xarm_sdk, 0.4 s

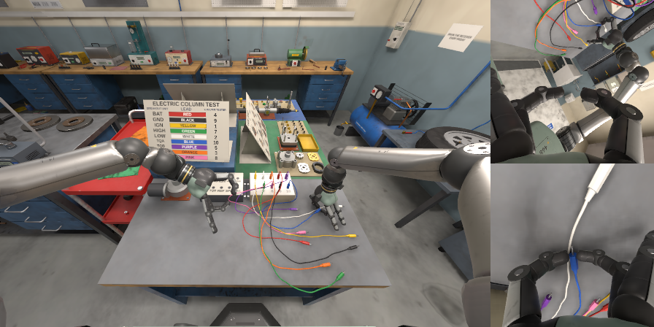R 534 -347 2, -8 -5 -100, -86 -50 10, 9, tips 0 -13 129, 23 102 130, 0 13 131, -23 103 129. L 431 39 244, -18 -83 -53, 71 -49 51, 22, tips 0 21 129, 23 -103 129, 0 -19 130, -23 -102 130. Base. Head 0 44. Camera 138 0 688, 72 0 -70, 0 -100 0
right.set_servo_cartesian([534.0, -347.4, 1.9, 174.4, -0.2, -59.9])
right.set_gripper_position(61)
right.move_thumb(0.0, -13.3, 129.2)
right.move_index(23.0, 102.1, 129.7)
right.move_middle(0.0, 13.5, 130.8)
right.move_ring(-23.0, 102.6, 129.0)
left.set_servo_cartesian([431.1, 38.8, 244.1, 136.3, 42.3, 22.8])
left.set_gripper_position(148)
left.move_thumb(0.0, 20.8, 128.9)
left.move_index(23.0, -103.0, 128.6)
left.move_middle(0.0, -18.9, 130.1)
left.move_ring(-23.0, -101.8, 129.5)
base.move(0.0, 0.0, 0.0)
head.move(-0.1, 44.0)

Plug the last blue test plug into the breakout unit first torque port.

right.set_servo_cartesian([533.8, -346.8, 35.4, 173.1, 1.7, -60.4])
right.set_gripper_position(0)
right.move_thumb(0.0, 3.7, 115.9)
right.move_index(23.0, 93.8, 137.0)
right.move_middle(0.0, -15.6, 109.6)
right.move_ring(-23.0, 95.3, 135.2)
left.set_servo_cartesian([431.2, 38.6, 244.1, 136.3, 42.4, 22.8])
left.set_gripper_position(147)
left.move_thumb(0.0, 21.4, 128.8)
left.move_index(23.0, -102.9, 128.8)
left.move_middle(0.0, -18.8, 130.2)
left.move_ring(-23.0, -101.5, 129.8)
base.move(-0.1, 0.1, 0.0)
head.move(-0.2, 44.0)
